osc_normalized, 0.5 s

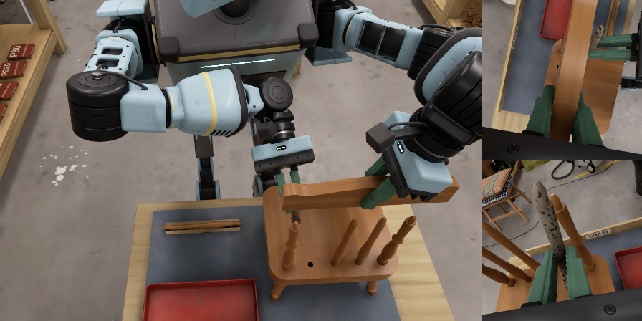R 535 50 321, 88 7 -47, -2 -98 -18, 12. L 601 135 444, -3 -34 -94, -100 9 0, 20. Base. Camera 872 -94 921, -60 8 -79, 15 99 -1

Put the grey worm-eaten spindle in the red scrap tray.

[-0.080, -0.506, -0.059, 0.319, 0.310, -0.329, 1.00, 0.000, 0.000, 0.000, 0.000, 0.000, 0.000, 0.99, 0.000, 0.000, 0.000]
